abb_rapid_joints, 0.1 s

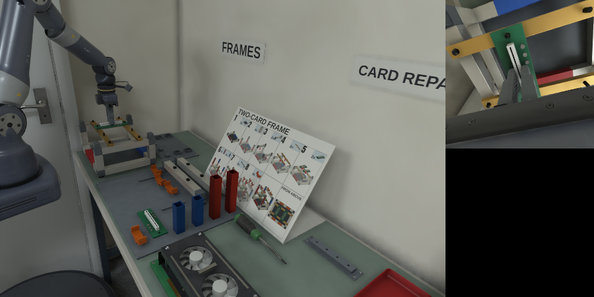R joints -20 32 95 0 53 32, 455 145 145, 1 0 -100, -21 -98 0, 8. Torso joints 516. Base. Camera -63 -953 547, 68 61 -41, 68 -73 5
MoveAbsJ [-20.1,31.6,94.6,-0.1,53.4,32.1], vmax, fine, tool0;
g_MoveTo 7.7;
Set_torso [516.0];
Set_base [0.0,0.0,0.0];

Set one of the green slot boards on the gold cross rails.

MoveAbsJ [-20.2,31.6,94.7,-0.2,53.4,32.2], vmax, fine, tool0;
g_MoveTo 19.8;
